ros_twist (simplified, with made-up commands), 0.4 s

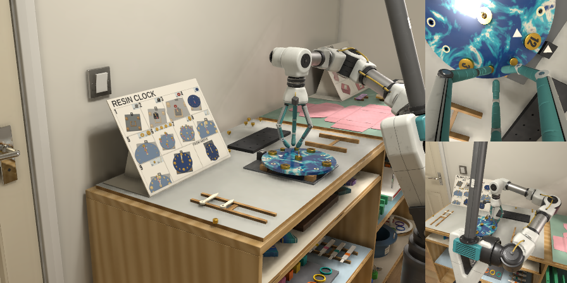R 486 26 895, -1 0 -100, 100 -2 -1, 24, tips 0 -18 198, 16 9 199, -16 9 200. Base. Camera -316 1467 1418, 60 -74 -30, -78 -63 0

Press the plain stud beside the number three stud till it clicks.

twist: {linear: {x: -0.018, y: 0.000, z: 0.073}, angular: {x: 0.00, y: 0.00, z: 0.00}}
gripper: {position: 0.025}
thumb: {thumb_x: 0.000, thumb_y: 0.000, thumb_z: 0.000}
index: {index_x: 0.000, index_y: 0.000, index_z: 0.000}
middle: {middle_x: 0.000, middle_y: 0.000, middle_z: 0.000}
cmd_vel: {linear: {x: -0.001, y: 0.000}, angular: {z: 0.000}}
